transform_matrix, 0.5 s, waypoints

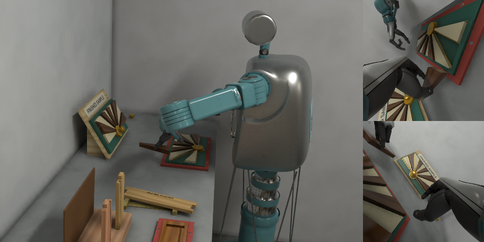R 461 -170 862, 47 9 -88, 75 48 45, 23, tips 15 20 124, 15 73 125, 6 44 74. L 460 120 838, 52 0 -86, 1 100 0, 17, tips 15 -24 125, 16 -68 126, 7 -45 63. Base. Camera -125 1620 1529, 29 -90 -34, -94 -33 7
right matrix: -0.461 0.752 0.472 0.461 0.873 0.480 0.088 -0.170 -0.160 0.452 -0.877 0.862; gripper: 0.023; thumb: 0.015 0.020 0.124; index: 0.015 0.073 0.125; middle: 0.006 0.044 0.074
left matrix: -0.855 0.005 0.518 0.460 0.004 1.000 -0.003 0.120 -0.518 0.000 -0.855 0.838; gripper: 0.017; thumb: 0.015 -0.024 0.125; index: 0.016 -0.068 0.126; middle: 0.007 -0.045 0.063
base: 0.000 0.000 0.000

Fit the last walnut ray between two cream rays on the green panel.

right matrix: -0.461 0.752 0.472 0.461 0.873 0.480 0.087 -0.170 -0.161 0.452 -0.877 0.863; thumb: 0.015 0.019 0.124; index: 0.015 0.074 0.125
left matrix: -0.729 0.531 0.432 0.429 0.458 0.847 -0.268 0.110 -0.508 0.002 -0.861 0.838; gripper: 0.002; thumb: 0.016 -0.035 0.122; index: 0.017 -0.058 0.122
